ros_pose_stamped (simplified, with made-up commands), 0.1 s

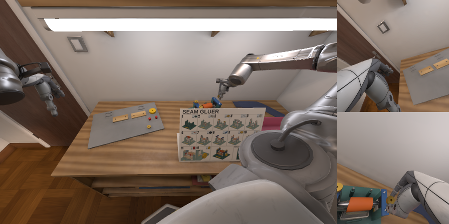R 494 -650 190, 2 -1 -100, 74 -67 3, 10, tips 15 31 134, 17 66 135, 7 49 68, -11 46 60. L 633 150 362, 0 0 -100, -100 0 0, 104, tips 9 10 133, 25 -112 135, 6 -113 135, -11 -113 131. Base. Head -30 44. Camera 124 -43 649, 62 -36 -70, -50 -86 0
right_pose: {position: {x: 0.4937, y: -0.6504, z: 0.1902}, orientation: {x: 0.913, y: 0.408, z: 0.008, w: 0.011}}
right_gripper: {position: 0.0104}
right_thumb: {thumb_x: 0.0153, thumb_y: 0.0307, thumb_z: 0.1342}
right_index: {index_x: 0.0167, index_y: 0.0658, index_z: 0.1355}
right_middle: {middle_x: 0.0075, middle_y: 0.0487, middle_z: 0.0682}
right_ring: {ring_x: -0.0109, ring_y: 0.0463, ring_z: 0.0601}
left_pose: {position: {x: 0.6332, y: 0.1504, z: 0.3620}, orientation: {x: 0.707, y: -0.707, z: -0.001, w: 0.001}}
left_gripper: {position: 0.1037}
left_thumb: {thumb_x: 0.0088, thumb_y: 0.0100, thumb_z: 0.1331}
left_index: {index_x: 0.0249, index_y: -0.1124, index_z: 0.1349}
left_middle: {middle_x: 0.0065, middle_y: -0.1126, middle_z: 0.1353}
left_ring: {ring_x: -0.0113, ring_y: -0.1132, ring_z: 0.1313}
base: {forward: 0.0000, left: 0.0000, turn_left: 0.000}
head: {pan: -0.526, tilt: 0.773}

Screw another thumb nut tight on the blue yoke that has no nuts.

right_pose: {position: {x: 0.4831, y: -0.6578, z: 0.1664}, orientation: {x: 0.918, y: 0.397, z: 0.003, w: 0.011}}
right_gripper: {position: 0.0000}
right_thumb: {thumb_x: 0.0148, thumb_y: 0.0468, thumb_z: 0.1296}
right_index: {index_x: 0.0187, index_y: 0.0514, index_z: 0.1305}
right_middle: {middle_x: 0.0074, middle_y: 0.0488, middle_z: 0.0682}
right_ring: {ring_x: -0.0109, ring_y: 0.0457, ring_z: 0.0604}
left_pose: {position: {x: 0.6345, y: 0.1499, z: 0.3613}, orientation: {x: 0.707, y: -0.707, z: -0.001, w: 0.001}}
base: {forward: 0.0001, left: 0.0002, turn_left: 0.000}
